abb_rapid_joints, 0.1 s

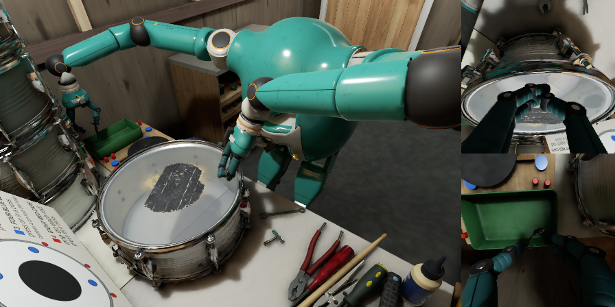R joints 82 97 -70 67 106 -80 -11, 476 -616 871, 1 0 -100, 100 1 1, 41, tips 0 -29 145, 12 29 147, -12 29 146. L joints 130 59 -95 139 -108 60 157, 390 26 914, 34 -28 -90, 74 67 7, 0, tips 0 -2 140, 12 10 138, -12 2 144. Torso joints 403. Base. Camera 718 377 1378, -55 -54 -64, -65 75 -7
T_ROB_R: MoveAbsJ [81.6,97.3,-69.5,67.0,105.6,-80.1,-10.8], vmax, fine, tool0;
T_ROB_R: g_MoveTo 41.0;
T_ROB_R: Set_thumb [0.0,-29.4,145.3];
T_ROB_R: Set_index [11.5,28.7,146.6];
T_ROB_R: Set_middle [-11.5,28.5,146.3];
T_ROB_L: MoveAbsJ [129.5,59.3,-95.1,139.1,-108.1,60.3,156.8], vmax, fine, tool0;
T_ROB_L: g_MoveTo 0.0;
T_ROB_L: Set_thumb [0.0,-1.8,139.6];
T_ROB_L: Set_index [11.5,9.6,137.9];
T_ROB_L: Set_middle [-11.5,1.6,143.5];
Set_torso [402.7];
Set_base [0.0,0.0,0.0];

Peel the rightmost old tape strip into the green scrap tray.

T_ROB_R: MoveAbsJ [79.3,95.8,-70.1,65.5,105.5,-78.0,-11.1], vmax, fine, tool0;
T_ROB_R: g_MoveTo 30.3;
T_ROB_R: Set_thumb [0.0,-20.4,143.3];
T_ROB_R: Set_index [11.5,21.7,145.6];
T_ROB_R: Set_middle [-11.5,22.5,145.3];
T_ROB_L: MoveAbsJ [127.7,58.7,-96.3,138.6,-110.0,59.6,157.0], vmax, fine, tool0;
T_ROB_L: Set_thumb [0.0,-19.9,127.9];
T_ROB_L: Set_index [11.5,16.6,135.9];
T_ROB_L: Set_middle [-11.5,18.6,133.1];
Set_torso [401.9];
Set_base [0.0,0.2,0.0];
